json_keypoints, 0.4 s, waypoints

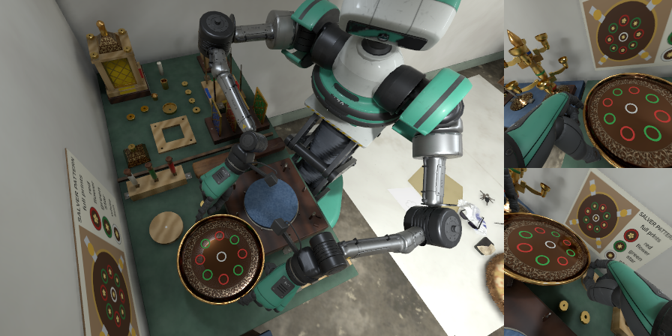R 602 -41 114, 21 4 -98, 97 -14 20, 0, tips 33 78 95, 29 110 121, 5 40 64, -10 37 58, -22 37 54. L 665 173 129, 5 -36 -93, -99 -15 0, 56, tips 8 0 124, 11 -98 124, 6 -44 66, -11 -42 59, -22 -41 53. Base. Camera 755 188 805, -40 -31 -86, -71 70 8
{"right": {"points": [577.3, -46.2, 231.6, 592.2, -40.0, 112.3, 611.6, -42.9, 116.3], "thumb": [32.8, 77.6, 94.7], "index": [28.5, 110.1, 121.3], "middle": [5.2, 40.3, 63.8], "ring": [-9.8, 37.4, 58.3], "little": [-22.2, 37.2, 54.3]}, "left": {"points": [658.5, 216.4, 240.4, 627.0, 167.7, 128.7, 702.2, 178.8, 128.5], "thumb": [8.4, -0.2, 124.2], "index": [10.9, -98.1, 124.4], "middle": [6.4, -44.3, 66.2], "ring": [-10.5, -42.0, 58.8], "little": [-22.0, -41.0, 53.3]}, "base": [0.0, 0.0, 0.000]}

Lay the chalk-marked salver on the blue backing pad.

{"right": {"points": [486.9, -28.9, 233.6, 501.7, -25.2, 114.1, 521.2, -30.2, 118.1], "thumb": [32.6, 78.3, 94.7], "index": [39.8, 110.2, 119.9], "middle": [5.2, 40.0, 63.4], "ring": [-9.9, 37.5, 58.2], "little": [-22.0, 37.6, 54.7]}, "left": {"points": [604.4, 203.8, 242.2, 572.7, 159.8, 131.0, 633.0, 158.4, 130.7], "thumb": [15.4, -3.4, 125.2], "index": [14.9, -88.0, 126.4], "middle": [6.5, -44.3, 64.6], "ring": [-10.6, -42.1, 58.9], "little": [-21.7, -41.0, 53.4]}, "base": [-0.2, 0.2, 0.000]}
